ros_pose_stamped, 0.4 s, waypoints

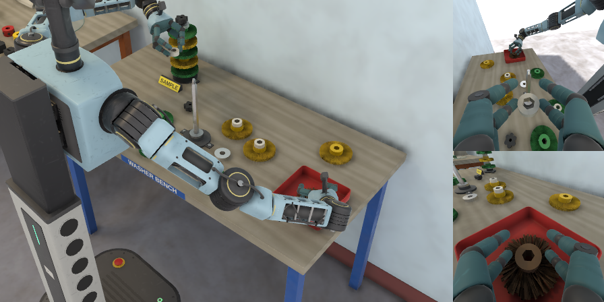R 504 -476 48, 54 70 -47, 79 -62 -1, 56, tips 19 -36 131, 19 36 131, -19 35 130, -19 -35 130. L 494 118 309, -19 -86 -47, -98 21 0, 31, tips 19 24 131, 19 -24 131, -19 -23 131, -19 24 131. Base. Camera -528 -1114 1244, 54 53 -66, 69 -72 0
right_pose: {position: {x: 0.5041, y: -0.4759, z: 0.0485}, orientation: {x: -0.772, y: -0.372, z: -0.462, w: 0.229}}
right_gripper: {position: 0.0556}
right_thumb: {thumb_x: 0.0186, thumb_y: -0.0360, thumb_z: 0.1308}
right_index: {index_x: 0.0186, index_y: 0.0358, index_z: 0.1311}
right_middle: {middle_x: -0.0186, middle_y: 0.0353, middle_z: 0.1305}
right_ring: {ring_x: -0.0186, ring_y: -0.0352, ring_z: 0.1305}
left_pose: {position: {x: 0.4941, y: 0.1175, z: 0.3089}, orientation: {x: 0.537, y: -0.668, z: 0.323, w: 0.402}}
left_gripper: {position: 0.0311}
left_thumb: {thumb_x: 0.0188, thumb_y: 0.0235, thumb_z: 0.1312}
left_index: {index_x: 0.0186, index_y: -0.0238, index_z: 0.1310}
left_middle: {middle_x: -0.0186, middle_y: -0.0233, middle_z: 0.1312}
left_ring: {ring_x: -0.0186, ring_y: 0.0236, ring_z: 0.1312}
base: {forward: 0.0000, left: 0.0000, turn_left: 0.000}

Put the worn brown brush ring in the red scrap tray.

right_pose: {position: {x: 0.4861, y: -0.4864, z: 0.0981}, orientation: {x: -0.769, y: -0.380, z: -0.461, w: 0.229}}
right_gripper: {position: 0.0561}
right_thumb: {thumb_x: 0.0186, thumb_y: -0.0362, thumb_z: 0.1308}
right_index: {index_x: 0.0186, index_y: 0.0362, index_z: 0.1311}
right_middle: {middle_x: -0.0186, middle_y: 0.0350, middle_z: 0.1307}
right_ring: {ring_x: -0.0186, ring_y: -0.0351, ring_z: 0.1306}
left_gripper: {position: 0.0309}
left_index: {index_x: 0.0186, index_y: -0.0239, index_z: 0.1310}
left_middle: {middle_x: -0.0186, middle_y: -0.0173, middle_z: 0.1282}
left_ring: {ring_x: -0.0186, ring_y: 0.0161, ring_z: 0.1296}
base: {forward: -0.0001, left: -0.0002, turn_left: 0.000}
